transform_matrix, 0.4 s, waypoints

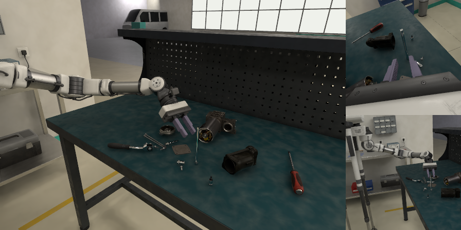R 716 -423 103, -18 -80 -58, -98 21 2, 30. Camera 124 -827 478, 72 58 -40, 63 -78 1
matrix: -0.104 -0.978 -0.180 0.716 -0.569 0.207 -0.796 -0.423 0.816 0.020 -0.578 0.103; gripper: 0.030

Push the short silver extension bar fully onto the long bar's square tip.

matrix: 0.147 -0.986 0.076 0.731 -0.784 -0.163 -0.599 -0.399 0.603 0.029 -0.797 0.088
